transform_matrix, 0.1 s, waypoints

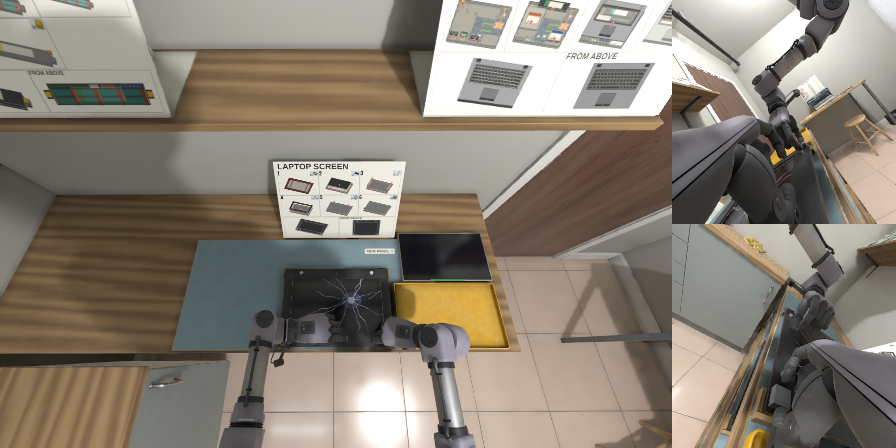R 249 -158 37, 0 7 -100, 19 98 7, 19, tips 15 23 108, 23 70 110, 5 44 75, -11 40 66, -27 38 59. L 259 -6 59, 0 -64 -77, -5 77 -64, 19, tips 15 -22 108, 23 -70 110, 5 -44 74, -11 -40 66, -27 -38 60. Base. Head 0 64. Camera 222 0 917, 43 0 -90, 0 -100 0
right matrix: -0.982 0.189 0.004 0.249 0.189 0.980 0.068 -0.158 0.009 0.067 -0.998 0.037; gripper: 0.019; thumb: 0.015 0.023 0.108; index: 0.023 0.070 0.110; middle: 0.005 0.044 0.075; ring: -0.011 0.040 0.066; little: -0.027 0.038 0.059
left matrix: -0.999 -0.049 0.003 0.259 -0.040 0.769 -0.638 -0.006 0.029 -0.638 -0.770 0.059; gripper: 0.019; thumb: 0.015 -0.022 0.108; index: 0.023 -0.070 0.110; middle: 0.005 -0.044 0.074; ring: -0.011 -0.040 0.066; little: -0.027 -0.038 0.060
base: 0.000 0.000 0.000
head: 0.001 1.121

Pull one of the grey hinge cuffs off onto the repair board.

right matrix: -0.982 0.190 0.004 0.249 0.190 0.980 0.066 -0.159 0.008 0.066 -0.998 0.037; thumb: 0.015 0.022 0.108; ring: -0.011 0.041 0.065
left matrix: -0.999 -0.051 0.002 0.256 -0.041 0.765 -0.643 -0.011 0.031 -0.642 -0.766 0.053; gripper: 0.020; thumb: 0.016 -0.022 0.109; index: 0.023 -0.070 0.109; middle: 0.005 -0.043 0.075
